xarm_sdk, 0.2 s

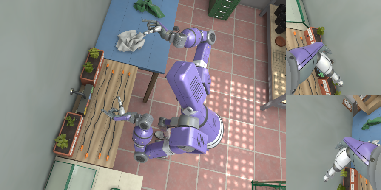R 450 -374 517, 96 27 -5, 25 -93 -25, 72, tips 15 -12 123, 16 105 124, 6 43 74, -10 41 66. L 527 85 362, 73 -68 1, -62 -66 42, 72, tips 15 12 123, 16 -105 124, 6 -43 74, -10 -40 66. Base. Camera 417 487 1541, -4 -39 -92, -97 -21 13
right.set_servo_cartesian([450.3, -374.2, 517.3, -100.5, -75.3, -64.1])
right.set_gripper_position(635)
right.move_thumb(15.1, -12.3, 123.0)
right.move_index(15.6, 105.5, 123.8)
right.move_middle(6.2, 43.3, 74.5)
right.move_ring(-10.1, 40.5, 66.0)
left.set_servo_cartesian([527.2, 85.2, 362.3, 88.3, -65.1, 48.9])
left.set_gripper_position(634)
left.move_thumb(15.1, 12.3, 123.0)
left.move_index(15.6, -105.5, 123.8)
left.move_middle(6.2, -43.2, 74.5)
left.move_ring(-10.1, -40.5, 65.9)
base.move(0.0, 0.0, 0.0)

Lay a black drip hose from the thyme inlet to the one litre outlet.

right.set_servo_cartesian([468.0, -322.1, 479.8, -100.7, -65.4, -50.8])
right.set_gripper_position(634)
right.move_thumb(14.9, -12.0, 123.1)
right.move_index(15.7, 105.6, 124.2)
right.move_middle(6.2, 43.2, 74.4)
right.move_ring(-10.0, 40.5, 65.9)
left.set_servo_cartesian([527.2, 85.2, 362.4, 88.2, -65.1, 48.9])
left.set_gripper_position(633)
left.move_thumb(15.0, 12.0, 123.1)
left.move_index(15.7, -105.6, 124.2)
left.move_middle(6.2, -43.1, 74.3)
left.move_ring(-10.1, -40.5, 65.8)
base.move(0.0, 0.2, 0.0)
